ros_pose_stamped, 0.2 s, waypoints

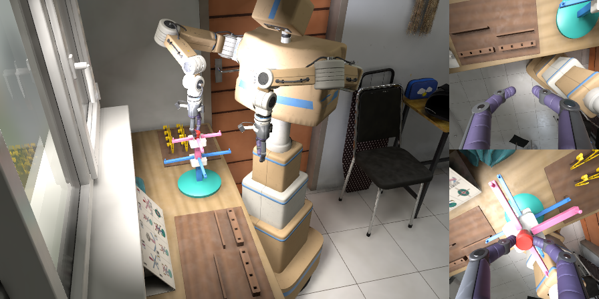R 316 -241 298, 1 0 -100, -92 -39 -1, 24, tips 0 -20 145, 0 21 146. L 356 119 350, 0 -1 -100, -72 -69 0, 27, tips 0 22 146, 0 -22 147. Base. Camera 1355 735 1177, -65 -51 -57, -62 79 -1
right_pose: {position: {x: 0.3158, y: -0.2413, z: 0.2978}, orientation: {x: -0.834, y: 0.552, z: -0.003, w: 0.002}}
right_gripper: {position: 0.0241}
right_thumb: {thumb_x: 0.0000, thumb_y: -0.0200, thumb_z: 0.1455}
right_index: {index_x: 0.0000, index_y: 0.0207, index_z: 0.1458}
left_pose: {position: {x: 0.3561, y: 0.1192, z: 0.3497}, orientation: {x: 0.921, y: -0.391, z: 0.003, w: 0.002}}
left_gripper: {position: 0.0272}
left_thumb: {thumb_x: 0.0000, thumb_y: 0.0218, thumb_z: 0.1460}
left_index: {index_x: 0.0000, index_y: -0.0220, index_z: 0.1470}
base: {forward: 0.0000, left: 0.0000, turn_left: 0.000}

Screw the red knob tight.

right_pose: {position: {x: 0.3150, y: -0.2412, z: 0.2983}, orientation: {x: -0.674, y: 0.738, z: -0.002, w: 0.003}}
right_gripper: {position: 0.0094}
right_thumb: {thumb_x: 0.0000, thumb_y: 0.0115, thumb_z: 0.1287}
right_index: {index_x: 0.0000, index_y: -0.0246, index_z: 0.1181}
left_pose: {position: {x: 0.3562, y: 0.1192, z: 0.3495}, orientation: {x: 0.918, y: -0.397, z: 0.001, w: 0.000}}
left_gripper: {position: 0.0276}
left_thumb: {thumb_x: 0.0000, thumb_y: 0.0223, thumb_z: 0.1457}
left_index: {index_x: 0.0000, index_y: -0.0214, index_z: 0.1461}
base: {forward: -0.0001, left: 0.0001, turn_left: 0.001}
